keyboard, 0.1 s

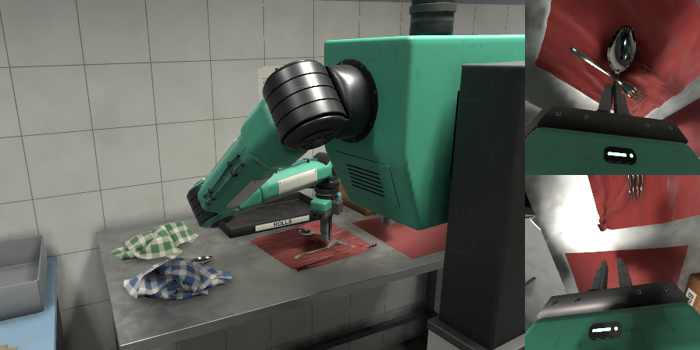R 362 495 1235, -4 100 -3, -49 1 87, 18. L 170 519 1186, 0 100 0, 56 0 83, 7. Base. Camera 567, -1 27 96, 100 3 0

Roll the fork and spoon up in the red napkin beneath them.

L> q9 x2
